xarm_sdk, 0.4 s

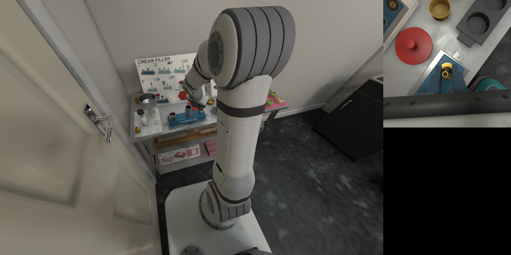R 547 -60 92, 30 -32 -90, -73 -68 0, 17. Camera -2 132 593, 62 -15 -77, -24 -97 0
arm.set_servo_cartesian([547.3, -59.8, 91.6, -179.8, -26.3, -47.1])
arm.set_gripper_position(131)

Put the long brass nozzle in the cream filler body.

arm.set_servo_cartesian([546.9, -59.7, 91.0, -180.1, -25.8, -47.0])
arm.set_gripper_position(479)
